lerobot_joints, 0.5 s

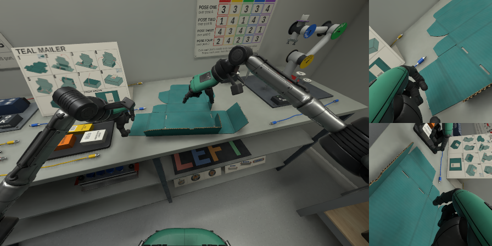R joints 78 34 -57 88 85 -71 -50, 590 -57 108, 31 -1 -95, 2 100 0, 71, tips 15 -12 123, 16 105 123, 6 43 74, -10 40 65, -21 39 59. L joints 30 43 -16 129 36 -92 40, 489 208 59, 1 -9 -100, -100 -3 -1, 31, tips 16 -15 108, 16 -79 108, 6 -44 74, -10 -40 66, -22 -39 60. Torso joints 205. Base. Head 0 36. Camera 162 0 414, 70 0 -71, 0 -100 0
{"right_j1.pos": 78.5, "right_j2.pos": 34.0, "right_j3.pos": -56.8, "right_j4.pos": 88.0, "right_j5.pos": 85.0, "right_j6.pos": -71.2, "right_j7.pos": -49.7, "right_grip.pos": 74, "right_thumb_x.pos": 15.2, "right_thumb_y.pos": -12.1, "right_thumb_z.pos": 122.9, "right_index_x.pos": 15.7, "right_index_y.pos": 105.4, "right_index_z.pos": 123.5, "right_middle_x.pos": 6.2, "right_middle_y.pos": 43.3, "right_middle_z.pos": 74.4, "right_ring_x.pos": -9.6, "right_ring_y.pos": 39.6, "right_ring_z.pos": 65.5, "right_little_x.pos": -21.3, "right_little_y.pos": 39.1, "right_little_z.pos": 59.3, "left_j1.pos": 29.7, "left_j2.pos": 43.4, "left_j3.pos": -15.5, "left_j4.pos": 128.7, "left_j5.pos": 35.7, "left_j6.pos": -91.8, "left_j7.pos": 40.3, "left_grip.pos": 32, "left_thumb_x.pos": 15.8, "left_thumb_y.pos": -15.4, "left_thumb_z.pos": 107.5, "left_index_x.pos": 15.8, "left_index_y.pos": -78.8, "left_index_z.pos": 108.0, "left_middle_x.pos": 6.3, "left_middle_y.pos": -43.7, "left_middle_z.pos": 74.1, "left_ring_x.pos": -9.9, "left_ring_y.pos": -40.1, "left_ring_z.pos": 66.0, "left_little_x.pos": -21.5, "left_little_y.pos": -39.4, "left_little_z.pos": 59.7, "t1.pos": 204.7, "forward.pos": 0.0, "left.pos": 0.0, "turn_left.pos": 0.0, "pan.pos": 0.0, "tilt.pos": 35.6}

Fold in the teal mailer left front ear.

{"right_j1.pos": 78.4, "right_j2.pos": 34.0, "right_j3.pos": -56.8, "right_j4.pos": 88.0, "right_j5.pos": 85.0, "right_j6.pos": -71.2, "right_j7.pos": -49.6, "right_grip.pos": 74, "right_thumb_x.pos": 15.6, "right_thumb_y.pos": -12.0, "right_thumb_z.pos": 123.1, "right_index_x.pos": 15.7, "right_index_y.pos": 105.6, "right_index_z.pos": 123.4, "right_middle_x.pos": 6.2, "right_middle_y.pos": 43.1, "right_middle_z.pos": 74.2, "right_ring_x.pos": -9.6, "right_ring_y.pos": 39.6, "right_ring_z.pos": 65.5, "right_little_x.pos": -21.2, "right_little_y.pos": 39.3, "right_little_z.pos": 59.1, "left_j1.pos": 31.9, "left_j2.pos": 38.0, "left_j3.pos": -21.0, "left_j4.pos": 135.2, "left_j5.pos": 25.5, "left_j6.pos": -112.1, "left_j7.pos": 61.6, "left_grip.pos": 32, "left_thumb_x.pos": 15.7, "left_thumb_y.pos": -15.4, "left_thumb_z.pos": 107.5, "left_index_x.pos": 15.8, "left_index_y.pos": -78.8, "left_index_z.pos": 108.0, "left_middle_x.pos": 6.6, "left_middle_y.pos": -43.6, "left_middle_z.pos": 74.2, "left_ring_x.pos": -10.0, "left_ring_y.pos": -40.0, "left_ring_z.pos": 66.1, "left_little_x.pos": -21.3, "left_little_y.pos": -39.4, "left_little_z.pos": 59.8, "t1.pos": 204.7, "forward.pos": 0.0, "left.pos": 0.0, "turn_left.pos": 0.0, "pan.pos": 0.0, "tilt.pos": 35.6}
